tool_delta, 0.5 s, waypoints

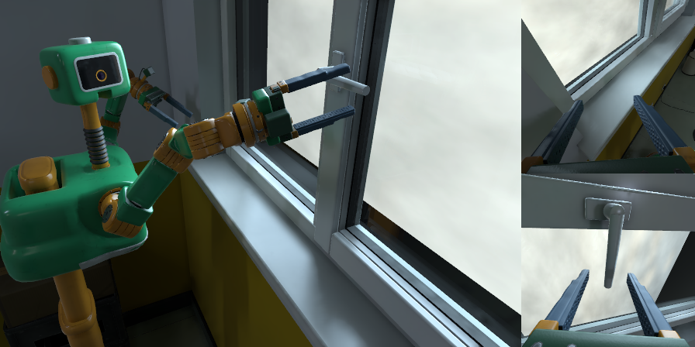R 131 163 580, 94 -27 20, -25 -96 -13, 60. L -250 417 1155, 82 50 -29, -35 4 -93, 80. Camera 1704, 0 47 88, 100 -1 0

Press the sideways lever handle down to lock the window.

R495501528499483500482 L500500500
